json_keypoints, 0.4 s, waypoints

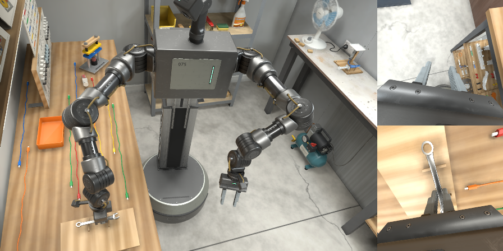R 594 -409 891, 0 0 -100, -99 -15 0, 13. L 600 117 973, 45 -12 -88, -26 -97 0, 43. Base. Camera 1135 -258 2050, -66 18 -73, 14 98 12
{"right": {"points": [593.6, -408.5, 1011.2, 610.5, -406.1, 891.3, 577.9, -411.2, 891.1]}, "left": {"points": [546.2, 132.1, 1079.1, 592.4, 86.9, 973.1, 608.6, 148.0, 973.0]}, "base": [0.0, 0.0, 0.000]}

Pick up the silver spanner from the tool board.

{"right": {"points": [567.1, -366.2, 1061.1, 579.2, -363.3, 941.0, 552.3, -360.6, 941.4]}, "left": {"points": [545.8, 132.5, 1079.3, 592.0, 87.4, 973.3, 608.2, 148.5, 973.2]}, "base": [0.1, 0.0, 0.000]}
